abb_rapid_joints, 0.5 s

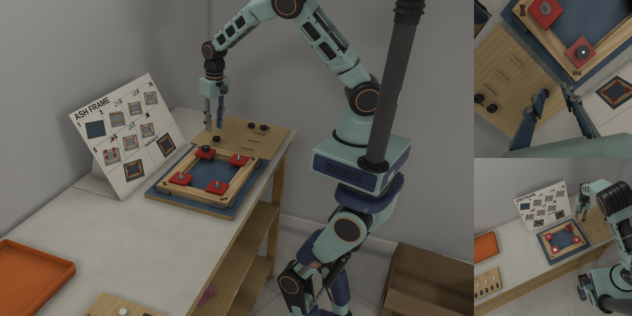R joints -33 38 -29 98 23 49 7, 530 110 96, 0 0 -100, 20 98 0, 40. Torso joints 401. Base. Camera -371 1191 772, 51 -70 -50, -80 -61 4
MoveAbsJ [-33.5,38.4,-28.6,98.3,23.0,49.4,6.6], vmax, fine, tool0;
g_MoveTo 39.9;
Set_torso [400.5];
Set_base [0.0,0.0,0.0];

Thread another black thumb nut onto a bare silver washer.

MoveAbsJ [-19.7,39.3,-16.1,96.3,13.8,46.5,-37.1], vmax, fine, tool0;
Set_base [-0.1,0.1,0.0];
